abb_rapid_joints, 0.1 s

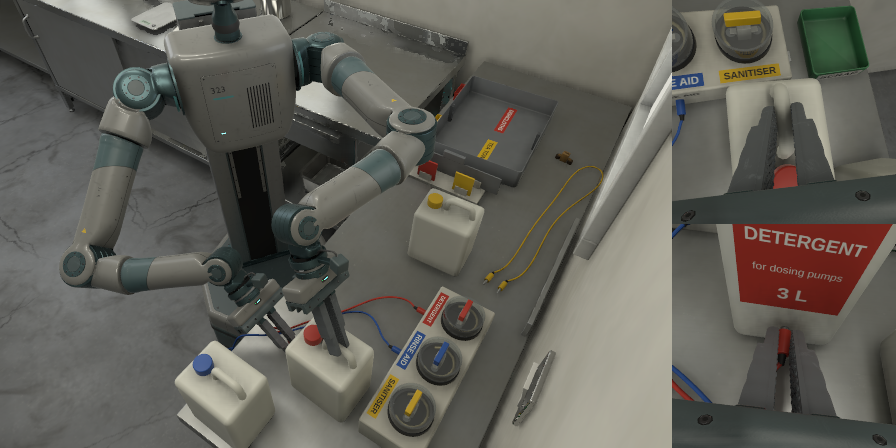R joints 49 34 -63 112 -150 62 39, 685 -58 866, 65 40 -65, 53 -85 1, 12. L joints 95 10 -91 77 -116 85 104, 785 7 1039, 51 10 -85, 52 -82 22, 15. Torso joints 693. Base. Camera 1197 -149 1899, -62 23 -75, 35 94 0
T_ROB_R: MoveAbsJ [48.9,33.8,-62.9,112.2,-150.4,62.3,38.7], vmax, fine, tool0;
T_ROB_R: g_MoveTo 11.7;
T_ROB_L: MoveAbsJ [95.5,9.9,-90.8,77.5,-115.6,85.3,104.2], vmax, fine, tool0;
T_ROB_L: g_MoveTo 15.5;
Set_torso [692.8];
Set_base [0.0,0.0,0.0];

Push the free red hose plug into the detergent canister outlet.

T_ROB_R: MoveAbsJ [49.1,32.4,-62.5,109.5,-151.4,59.8,38.1], vmax, fine, tool0;
T_ROB_R: g_MoveTo 0.3;
T_ROB_L: MoveAbsJ [94.3,9.3,-91.3,76.4,-115.5,84.5,103.6], vmax, fine, tool0;
T_ROB_L: g_MoveTo 0.0;
Set_torso [691.9];
Set_base [-0.1,-0.1,0.0];
